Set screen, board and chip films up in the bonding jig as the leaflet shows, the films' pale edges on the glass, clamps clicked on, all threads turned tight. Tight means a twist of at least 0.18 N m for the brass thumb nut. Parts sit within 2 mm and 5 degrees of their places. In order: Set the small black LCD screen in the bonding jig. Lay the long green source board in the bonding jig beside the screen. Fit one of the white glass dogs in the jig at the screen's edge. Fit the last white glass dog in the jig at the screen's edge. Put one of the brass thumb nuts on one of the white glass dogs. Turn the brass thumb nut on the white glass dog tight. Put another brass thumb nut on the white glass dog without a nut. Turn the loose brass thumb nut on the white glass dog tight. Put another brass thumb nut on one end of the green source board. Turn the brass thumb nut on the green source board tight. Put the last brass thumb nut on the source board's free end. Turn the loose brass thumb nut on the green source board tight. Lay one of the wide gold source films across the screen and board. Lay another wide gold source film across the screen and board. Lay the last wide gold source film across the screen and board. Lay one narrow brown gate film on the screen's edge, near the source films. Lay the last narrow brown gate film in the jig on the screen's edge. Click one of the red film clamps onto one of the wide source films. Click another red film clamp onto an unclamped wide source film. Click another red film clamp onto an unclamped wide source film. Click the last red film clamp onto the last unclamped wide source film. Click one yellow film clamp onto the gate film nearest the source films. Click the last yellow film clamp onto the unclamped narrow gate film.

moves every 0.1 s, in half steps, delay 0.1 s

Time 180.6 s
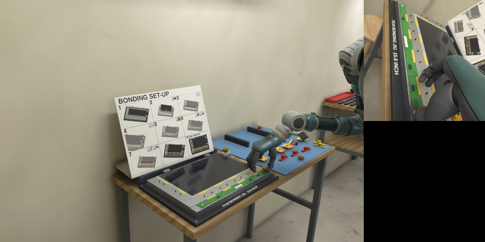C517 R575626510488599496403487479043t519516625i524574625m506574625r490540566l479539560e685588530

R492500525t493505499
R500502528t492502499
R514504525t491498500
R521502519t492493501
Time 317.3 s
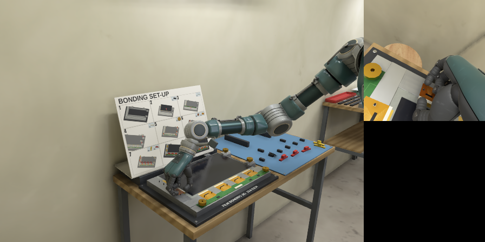C517 R500632472511599490423502436013t517526606i517566608m506544569r490541562l478540556e589580520

hold
hold
hold
Rt499500500i500498499
Rt501500500i500499500
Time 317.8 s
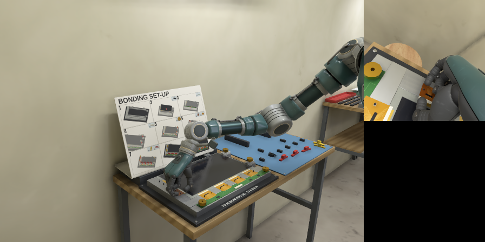C517 R500632472511599490423502436013t517526606i517566608m506544569r490541562l478540556e589580520

R502500500t500499500i500501500
Rt500498500i500502500
Rt499497500i499503500
Rt499497500i499504500
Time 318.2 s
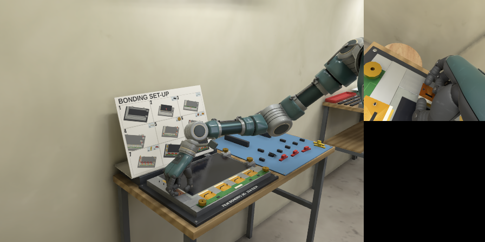C517 R500632472511599490423502436016t517525606i517567608m506544569r490541562l478540556e589580520

Ri500504500m500500502r500500502l500500501
Rm500500503l500500502
Rm500500504r500500502
Rr500500502
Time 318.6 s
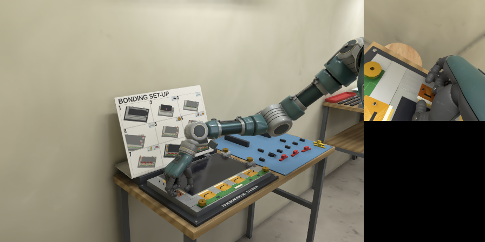C517 R500632473511599490423502436020t517522606i517571608m506544572r490541563l478540557e589580520

Rl500500501
Rm500500501
Rr500499501
Rl501499501
hold
R504484498t500499500i499501499
R504460498500500502500
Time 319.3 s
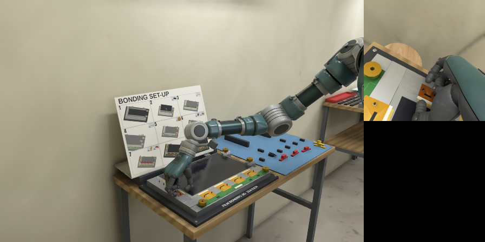C517 R500632473511599490423502436020t517522606i517571608m506544574r490540566l479539559e589580520

R515440509502494504500i500501500
R536432528502486506500
R557446547505476510500
R572472560507470514500
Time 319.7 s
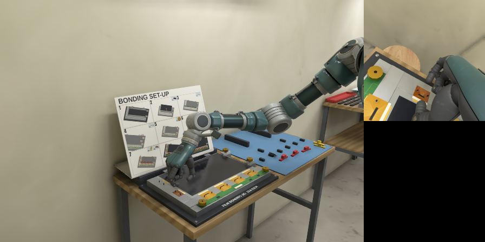C517 R503622475508599492426501433022t517521606i517572608m506544574r490540566l479539559e591579526

R580492565507466514500
R582500567507464514500
R582500567507464514500
R582500567507464514500
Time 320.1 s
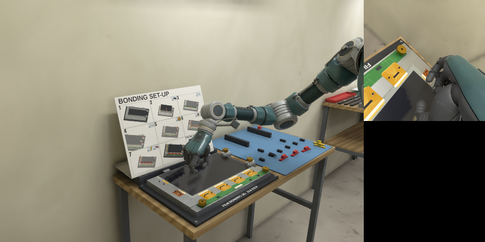C517 R518618489499600497443497418022t517521606i517572608m506544574r490540566l479539559e604580542

R580500569509464513500
R580502569509464513500
R580502567507464514500
R580500567507466514500
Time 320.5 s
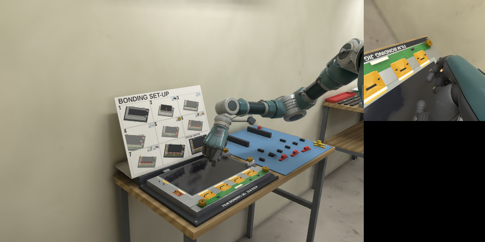C517 R534618503489599502467498406022t517521606i517572608m506544574r490540566l479539559e619576558

R582500569507466514500
R582500569505466514500e577448553
R583500571501464514500e579446547
R581500571497464514500
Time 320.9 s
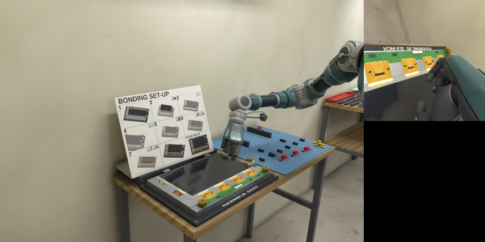C517 R551618518478598502491500400022t517521606i517572608m506544574r490540566l479539559e635566571

R578500569495464514500
R578500569495466514500
R579502571495466514500
R581502573495464514500
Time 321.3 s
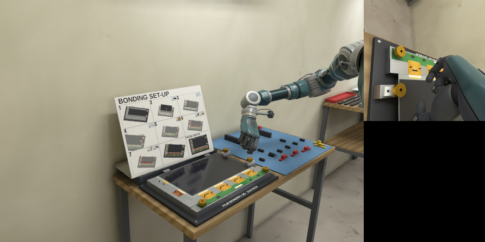C517 R567618532468594491517497401022t517521606i517572608m506544574r490540566l479539559e651555577

R581502571495464514500
R581504571497466514500
R581504573497466514500
R581504573495464514500
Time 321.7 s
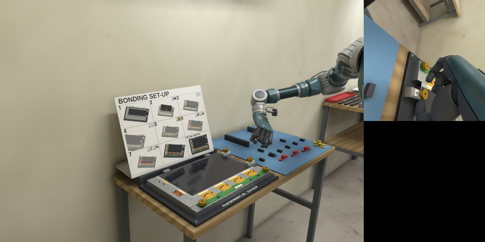C517 R583618547461590479541496409022t517521606i517572608m506544574r490540566l479539559e666553576

R576510569495466514500e532492492
R572522566495468512500
R557534551497476508500
R534544528498486504500
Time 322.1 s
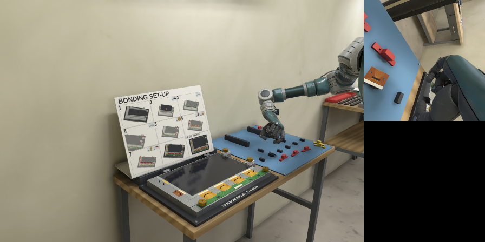C517 R598619561458584465562499422022t517521606i517572608m506544574r490540566l479539559e673552574

R513538509
R504520500502498500500
R502506498
hold
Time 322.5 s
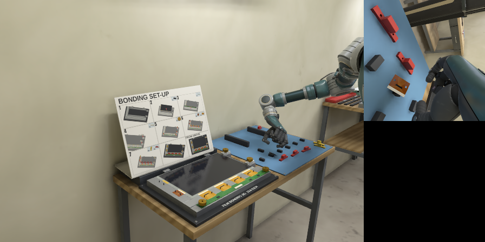C517 R603626565458582462567500426022t517521606i517572608m506544574r490540566l479539559e673554573

hold
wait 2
R498500498
hold
hold
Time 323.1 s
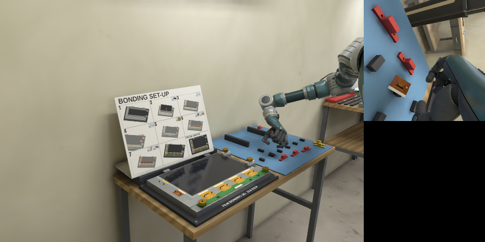C517 R603626565458583462567500426022t517521606i517572608m506544574r490540566l479539559e673554573

hold
R502514500
R504530504502502498500
R506536504
R504532504
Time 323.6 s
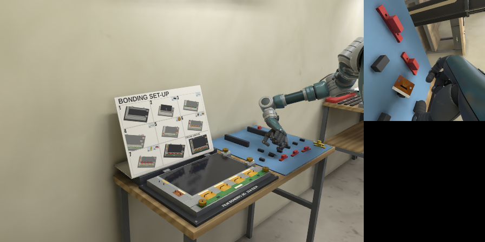C517 R603629566459583462567500426022t517521606i517572608m506544574r490540566l479539559e672555573

R502528500
R502524500e491524491
R502514498e495522490
hold
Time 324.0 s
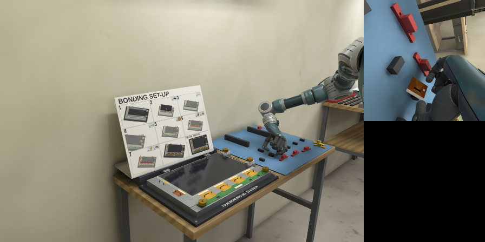C517 R604636566459583463567500425022t517521606i517572608m506544574r490540566l479539559e670559571

hold
hold
Rt500505500i500495500
hold
Rt501504500i501495500
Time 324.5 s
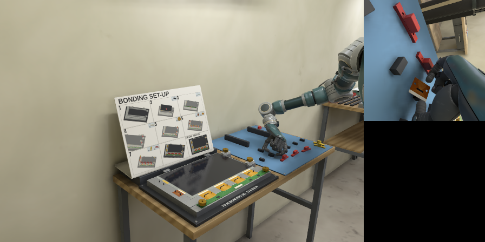C517 R604636566459583463567500425020t517522606i517571608m506544574r490540566l479539559e670560571

Ri501495500
Rt500498500i500499500
Ri500500499m500500498r500500498l500500499
Rt500501499i500498499m500500497l500500498
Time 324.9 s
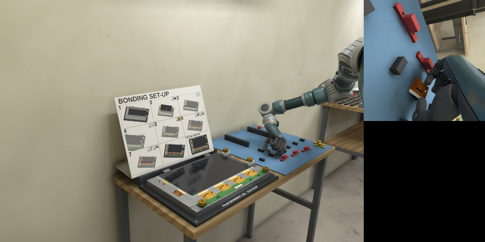C517 R604636566459583463567500425014t517525607i518566608m506544574r490540566l479539559e670560571

Rm500500497r500500497l500500497
Rt500502500i500499500m500500502r500500502l500500501
Rr500500502
Ri500498500m500499500r500501500l500500501
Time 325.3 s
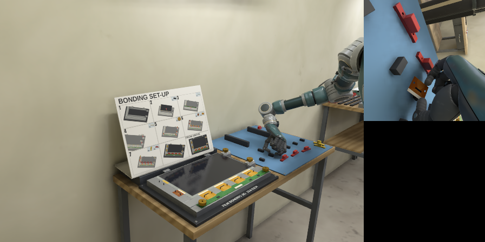C517 R604636566459583463567500425014t517526606i518565607m506544572r490540564l479539557e670560571

Rm500500497r500501498l500500498
R500498496i500498499r500500497
R500484496m500500498r500500498
R500460498l501501499
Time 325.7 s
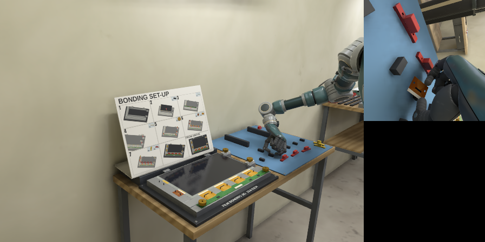C517 R604636566459583463567500425013t517526607i517565608m506544571r490541563l478539557e670560571

R492434493500502498500m500500499
R477418483502508496500
R454426469504518494500
R427456450503528490500e477496509
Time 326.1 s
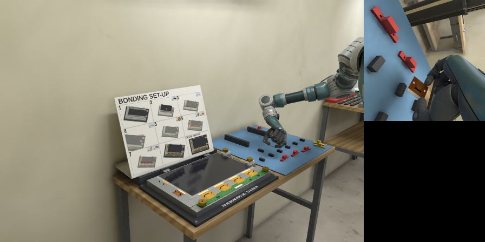C517 R602624565459584465565499424013t517526607i518565607m506544570r490541562l479540556e673556572

R408482440503532488500e455504513
R402496438503534488500e445510511
R402498438503536488500e442512510
R402498438505536488500e436512508
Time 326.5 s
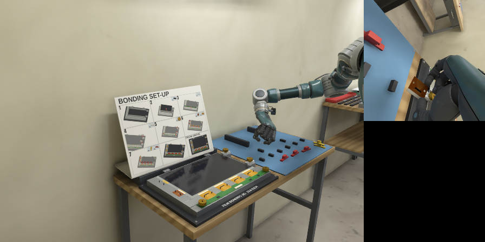C517 R584619555460588476547497412013t517526607i518565607m506544570r490541562l479540556e666556574

R402498436505536490500e430512504
R402500436505536490500
R402500438503536488500
R402500438503536488500
